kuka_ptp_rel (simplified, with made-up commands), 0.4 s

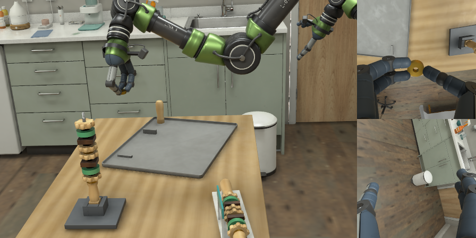R joints 6 -15 135 19 -97 30, 496 -230 240, 83 -12 -54, 38 -58 72, 126, tips 0 -75 146, 12 74 147, -12 74 147. L joints 45 31 89 -39 -104 -120, 434 665 259, 1 0 -100, -50 86 -1, 17, tips 0 18 128, 12 -17 130, -12 -16 130. Torso joints 753. Base. Camera -695 1393 675, 72 -59 -35, -65 -76 -6

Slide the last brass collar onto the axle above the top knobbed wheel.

L: PTP_REL {A1 7.35, A2 8.09, A3 -7.56, A4 -0.74, A5 -1.82, A6 0.66}
L: GRIP(2.8)
